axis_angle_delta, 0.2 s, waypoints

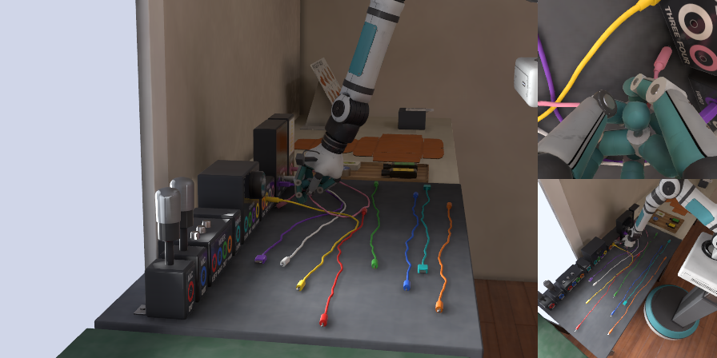R 651 -2 28, 43 -12 -90, 2 -99 14, 18, tips 0 19 117, 8 -4 147, 5 9 147, 17 -14 97, 23 8 75. Base. Camera 359 1984 519, 19 -96 -21, -98 -19 0

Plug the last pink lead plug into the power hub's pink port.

position: 0.2 0.0 -0.1; rotation: 0.62 0.71 0.34 0.5; gripper: 2.2; thumb: 0.0 0.9 -1.7; index: -0.1 0.2 -0.1; middle: 0.0 -0.3 -0.1; ring: -0.5 -0.4 -0.4; little: -0.4 -0.2 1.8
